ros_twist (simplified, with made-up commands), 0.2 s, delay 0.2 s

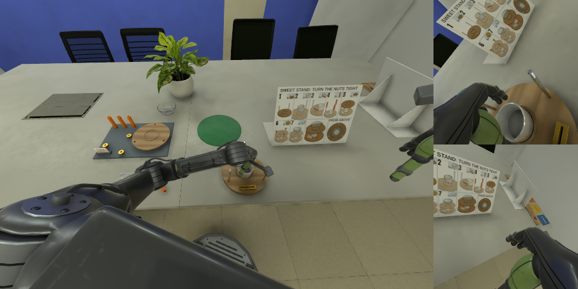R 418 -323 335, -1 1 -100, 87 -50 -1, 96, tips 15 -12 123, 21 106 124, 4 106 125, -13 107 122, -28 104 102. L 452 18 71, 0 3 -100, -96 27 1, 85, tips 15 3 124, 24 -97 125, 6 -97 125, -10 -41 63, -22 -40 57. Base. Head 20 50. Camera 94 25 623, 60 22 -77, 34 -94 0

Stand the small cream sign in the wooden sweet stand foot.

right_twist: {linear: {x: 0.000, y: 0.000, z: 0.000}, angular: {x: 0.00, y: 0.00, z: 0.00}}
right_gripper: {position: 0.096}
right_thumb: {thumb_x: 0.000, thumb_y: 0.000, thumb_z: 0.000}
right_index: {index_x: 0.000, index_y: 0.000, index_z: 0.000}
right_middle: {middle_x: 0.000, middle_y: 0.000, middle_z: 0.000}
right_ring: {ring_x: 0.000, ring_y: 0.000, ring_z: 0.000}
right_little: {little_x: 0.000, little_y: 0.000, little_z: 0.000}
left_twist: {linear: {x: 0.000, y: 0.021, z: 0.207}, angular: {x: 0.00, y: 0.00, z: 0.11}}
left_gripper: {position: 0.085}
left_thumb: {thumb_x: 0.000, thumb_y: 0.000, thumb_z: 0.000}
left_index: {index_x: 0.000, index_y: 0.000, index_z: 0.000}
left_middle: {middle_x: 0.000, middle_y: 0.000, middle_z: 0.000}
left_ring: {ring_x: 0.000, ring_y: 0.006, ring_z: 0.000}
left_little: {little_x: 0.000, little_y: 0.003, little_z: 0.007}
cmd_vel: {linear: {x: 0.000, y: 0.000}, angular: {z: 0.00}}
head: {pan: 0.00, tilt: 0.00}
